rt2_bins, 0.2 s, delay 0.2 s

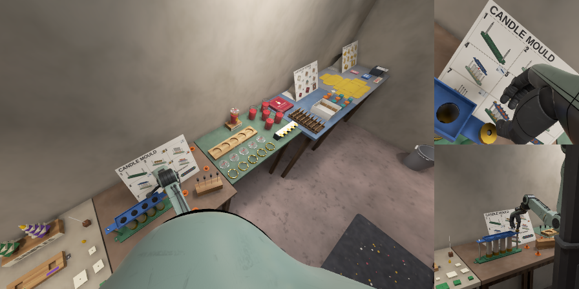R 535 216 173, 0 0 -100, 88 47 0, 32, tips 19 35 147, 31 86 151, 8 86 150, -13 48 79. Base. Camera 106 -13 999, 62 -11 -78, -17 -99 0

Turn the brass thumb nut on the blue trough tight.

0 119 131 128 128 128 128 157 130 125 128 128 128 128 128 128 128 128 128 128 128 128 128
